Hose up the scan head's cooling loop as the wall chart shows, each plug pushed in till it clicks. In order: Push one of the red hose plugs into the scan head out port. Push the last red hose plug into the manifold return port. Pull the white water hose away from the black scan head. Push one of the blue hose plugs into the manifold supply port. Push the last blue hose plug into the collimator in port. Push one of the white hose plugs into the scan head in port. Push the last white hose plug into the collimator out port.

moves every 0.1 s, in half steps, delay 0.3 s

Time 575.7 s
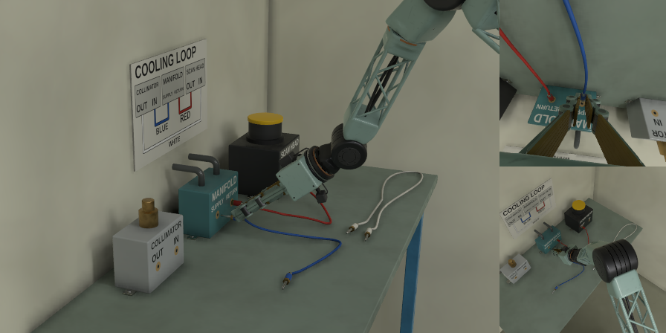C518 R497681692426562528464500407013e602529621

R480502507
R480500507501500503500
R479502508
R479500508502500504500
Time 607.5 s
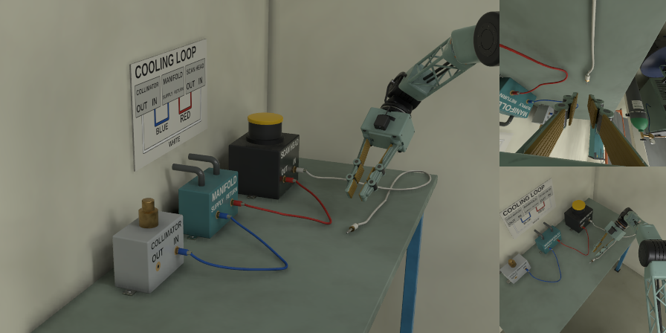C518 R574673711457564436584501445028e644565665

hold
hold
R500510500
R498524499499500502500
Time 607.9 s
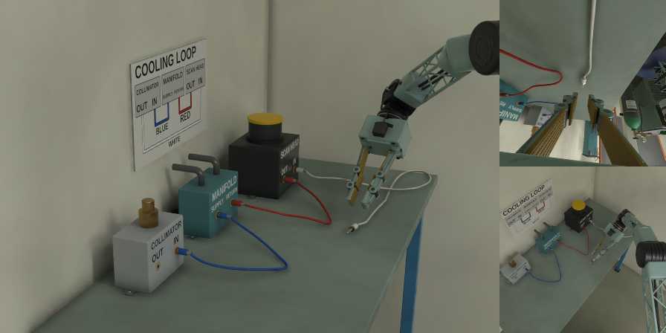C518 R574676709461564434586500449028e643570666

R497538498
R496544500496500502500
R496542500
R498538499
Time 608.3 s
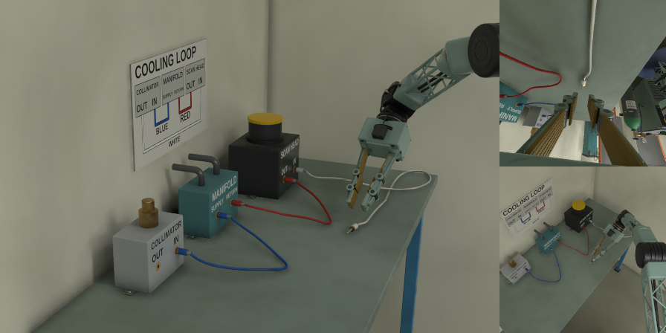C518 R574679709461563433586500449028e643572666

R499528497
R499524502
R500514500
hold
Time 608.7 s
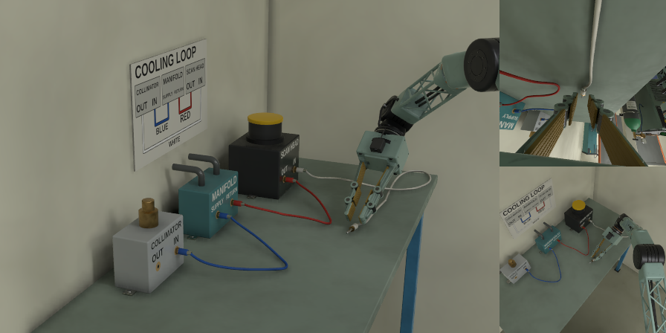C518 R573688709460561432586499449028e642580668

hold
R501500503503500499472
hold
R500500500500500500500
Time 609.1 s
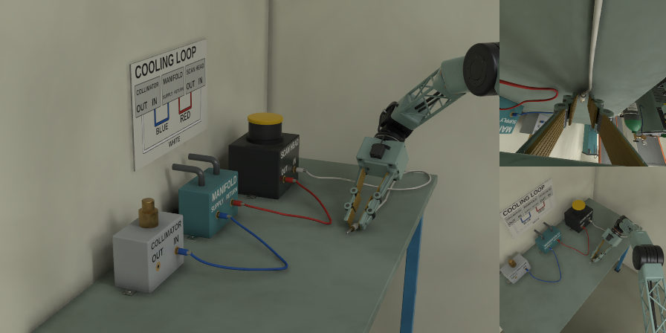C518 R573691709460561432586500449028e642582669

hold
hold
hold
hold
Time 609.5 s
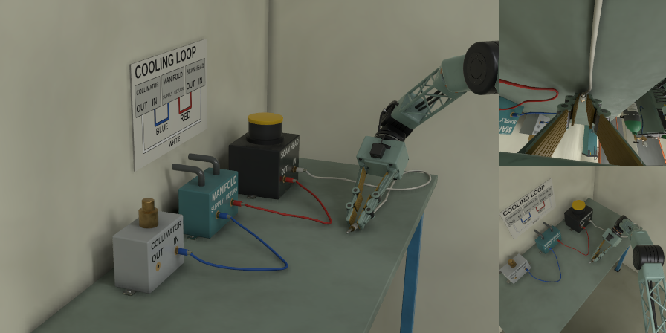C518 R573691709460562433586500449014e642582669

hold
R498488499
R496472495500502500500
R492448490500504500500
R485430486500508500500
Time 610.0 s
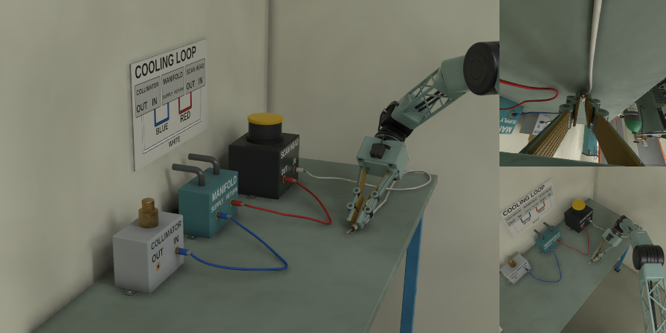C518 R573691709460562432586500449013e642582669

R471426474501516498500
R459434459501522498500
R441458439501528498500
R426480424501532498500
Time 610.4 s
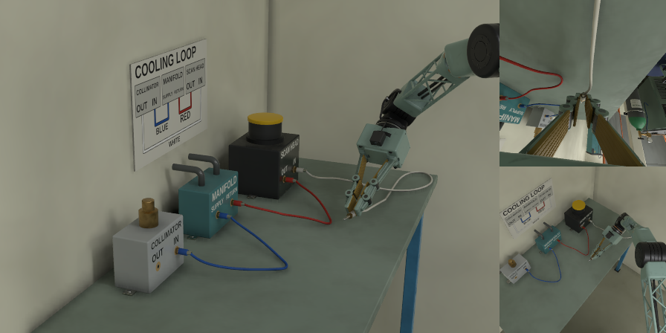C518 R570679707456562435583500444013e642571666

R416494413501534498500
R417498416502534497500
R417500416502534497500
R418502414501532498500
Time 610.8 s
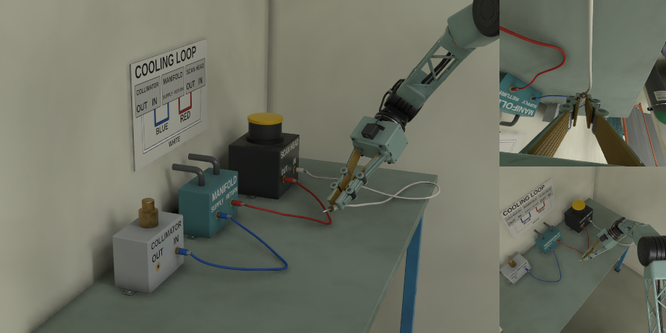C518 R559672695445562444571500430013e640547656

R416502413501534498500
R416502413501534498500
R415502412502534497500
R415502415502534497500
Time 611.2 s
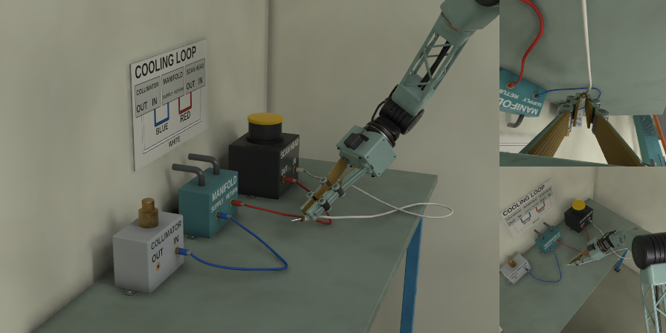C518 R539672674432562462548500413013e632529642

R418504414501532498500
R422502416501532498500
R424502420501532498500
R425502423501530498500
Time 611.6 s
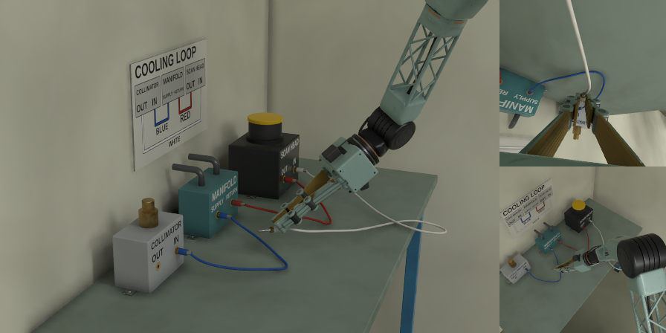C518 R520672656425564481524500403013e620518626

R427504427501530498500
R429502428500530500500
R432502427503530499500
R431502429503528499500
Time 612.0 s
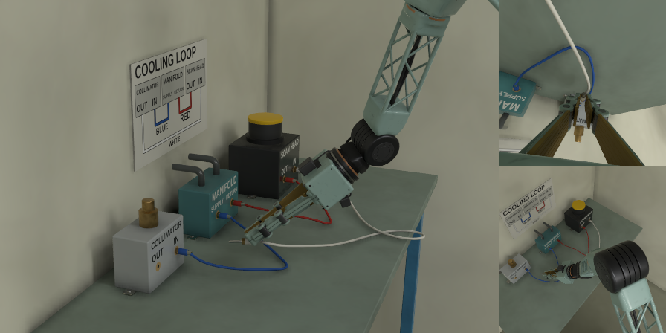C518 R504673639423564498502499400013e606512608

R431502431503528499500
R431504440501528498500
R431510448501526498500
R434518466503518499500
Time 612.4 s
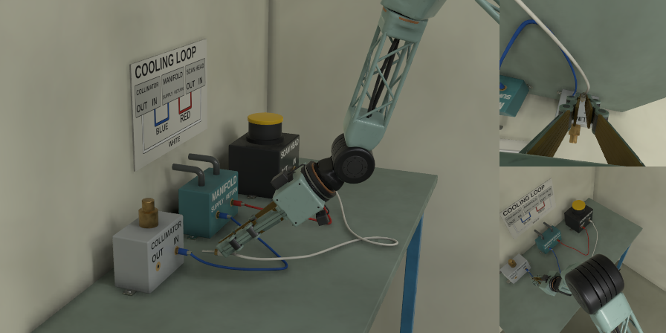C518 R490674624425565514481499402013e593510590

R440524483502510501500
R453524498
R465520505
R478510506501500503500
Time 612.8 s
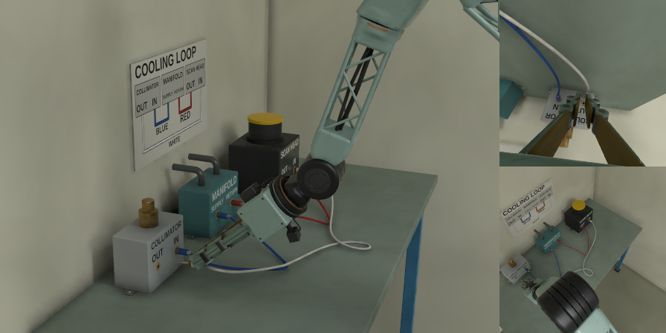C518 R476677614429566525466500406013e581512573

hold
hold
hold
hold
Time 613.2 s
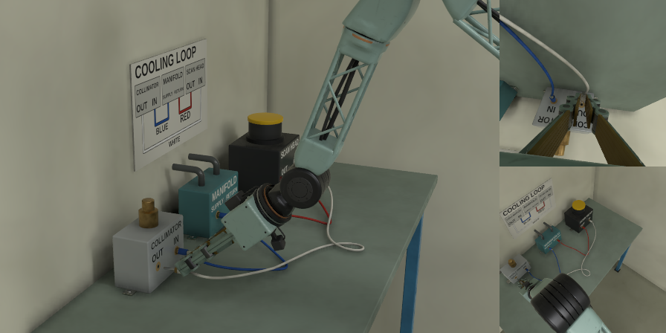C518 R470680615429565526465500406013e576518572

hold
hold
R498500499
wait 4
R495502501502500501500
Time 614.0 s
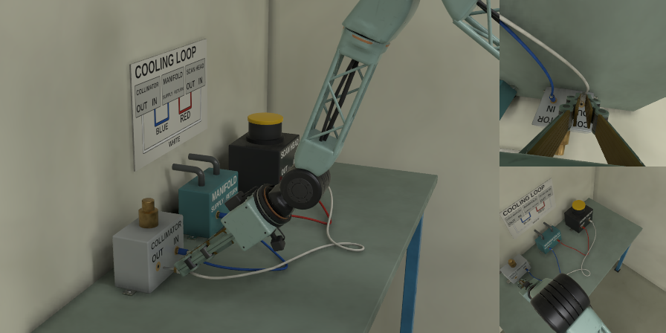C518 R470680615429565526465500406013e576518572

R490502506502500504500
R484502507
R483500506
R481500505
R480498507
R479498508
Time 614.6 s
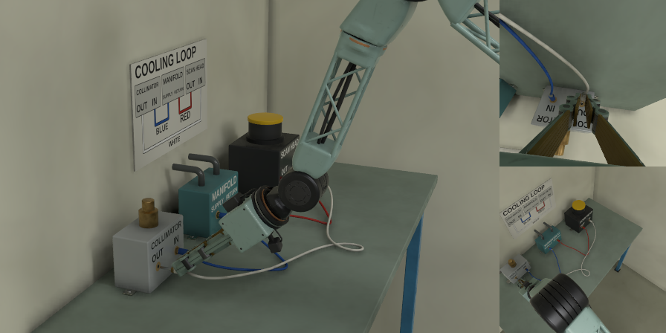C518 R468681616428564527465500406013e575520573

R482500508501500503500
R479500508
R482500508
R476498509501500505500
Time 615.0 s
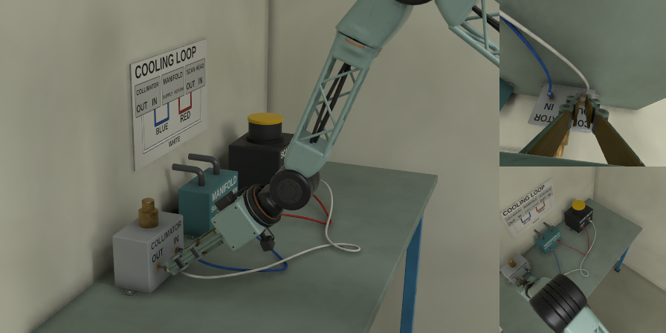C518 R464680617428564527465500406013e574521573

R471500510
R470502512503500506500
R476500509
hold
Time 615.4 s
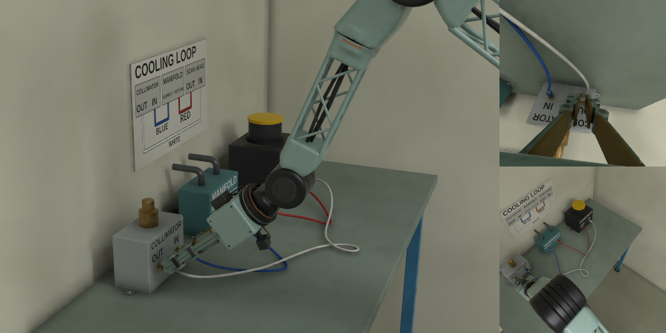C518 R462680618428564527465500406013e573522573

R479500508
hold
hold
R488500505501500505500
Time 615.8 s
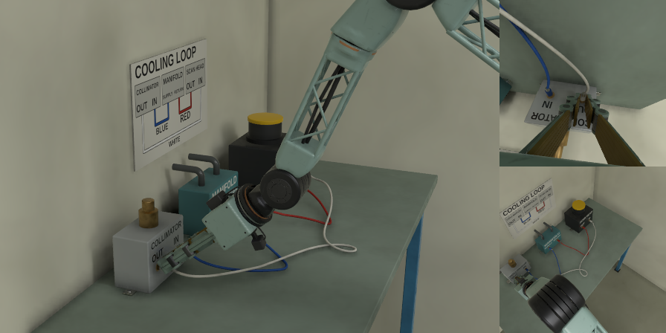C518 R460681619428564527465501406013e572523573

R497498501501500503500
R502498501
R503498499
R503500499500500500500
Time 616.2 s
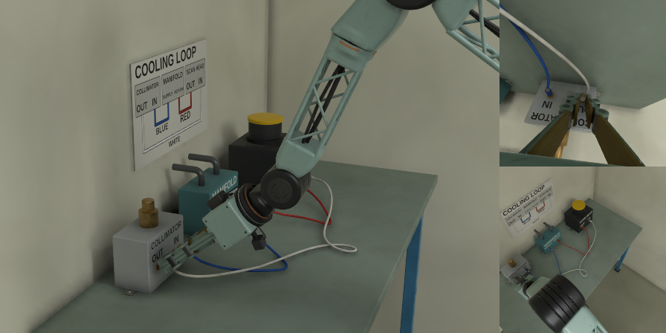C518 R460681619428564527465500406013e572523573

hold
hold
hold
R504500498500500500514
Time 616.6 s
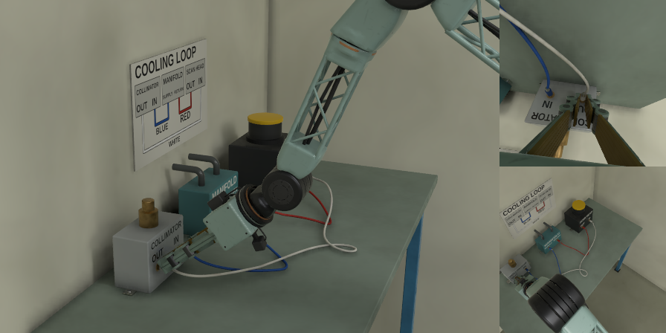C518 R460681619428563527465500406013e572523573

hold
hold
hold
hold
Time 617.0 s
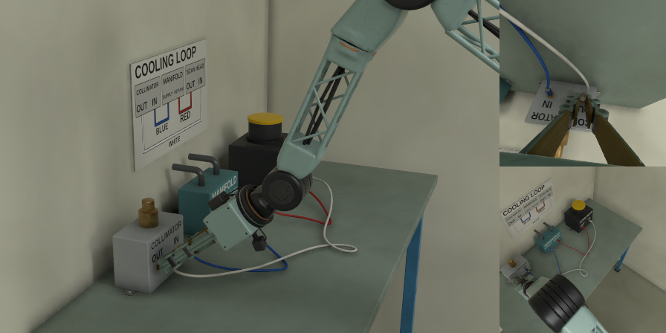C518 R460681619427563527465501406013e572523573

hold
R503494499
R509484496
R521468492
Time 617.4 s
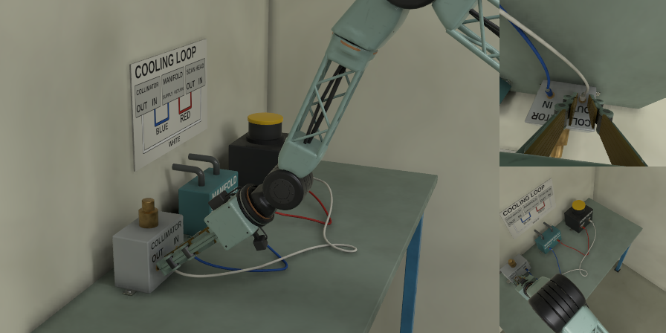C518 R461680618428564527465500406028e573523573

R535452488
R550438483499500497500
R563436477498500496500
R572438473497500494500
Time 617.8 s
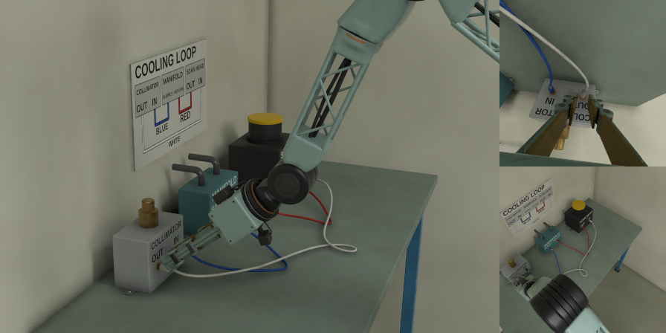C518 R464676617428563527465500406028e575519572

R578440470497500494500
R577444469497500494500
R572450473
R557460478499500495500
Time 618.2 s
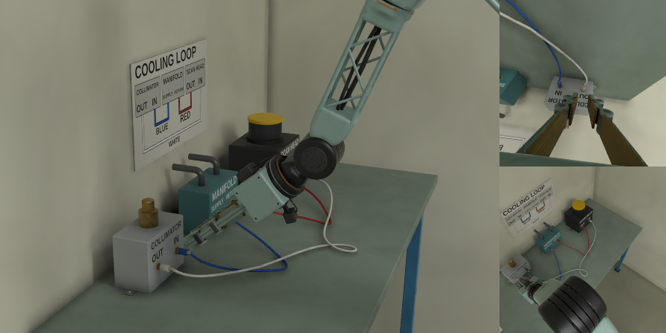C518 R478662612429565527465500406028e586504568

R539474486
R519488491
R506496497
hold
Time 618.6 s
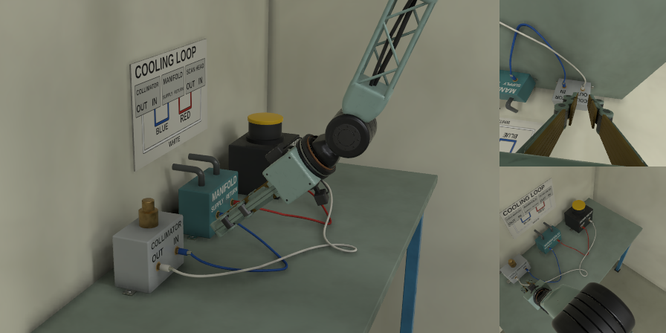C518 R492652607430567526465500406028e599491563

hold
hold
hold
hold
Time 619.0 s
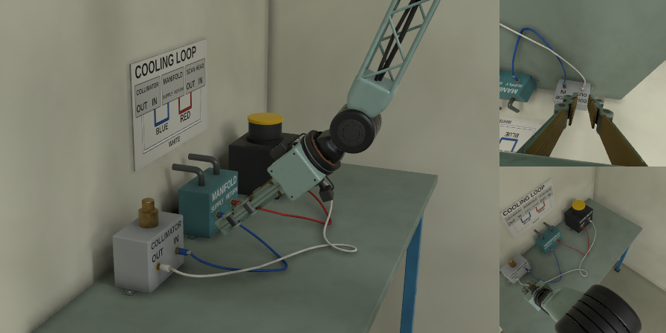C518 R493651606431567526465500406028e601489561

R502500501
hold
hold
hold
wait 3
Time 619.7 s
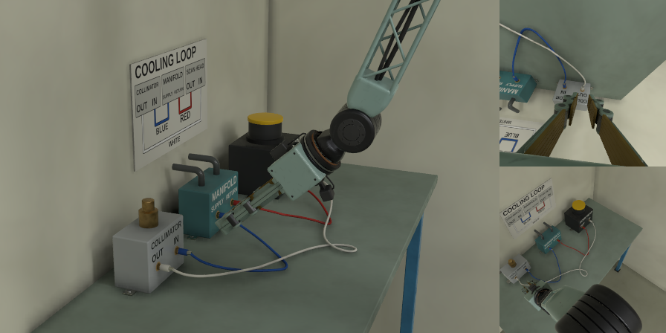C518 R494651606431568526465500406028e602489561

hold
hold
hold
hold
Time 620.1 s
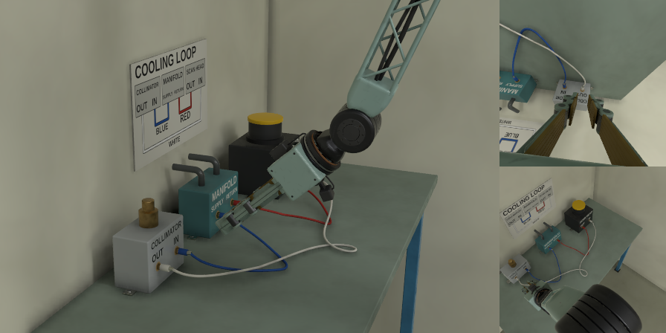C518 R494651606431568526465500406028e601489561

hold
hold
hold
hold
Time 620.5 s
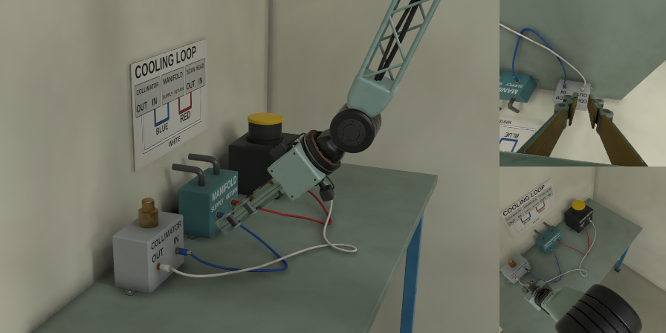C518 R494651606431568526465500406028e601489561

done
